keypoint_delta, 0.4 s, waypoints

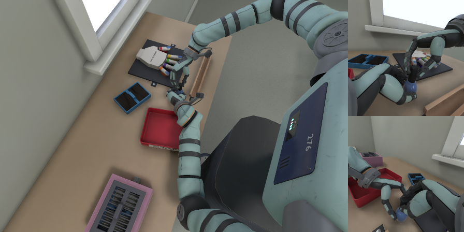R 57 646 448, 12 79 -61, -98 0 -19, 8, tips 7 30 103, 18 49 105, 4 53 106. L 54 690 442, 33 63 71, 91 -1 -42, 25, tips 13 -20 104, 17 -58 106, 2 -58 106. Base. Camera 1513, 4 90 43, 100 -5 0

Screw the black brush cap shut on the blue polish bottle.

R500501500493500499508500502t515525489i499485494m500479488 L501501500486500507512500494t503474491i500520493m501509497 B500500500
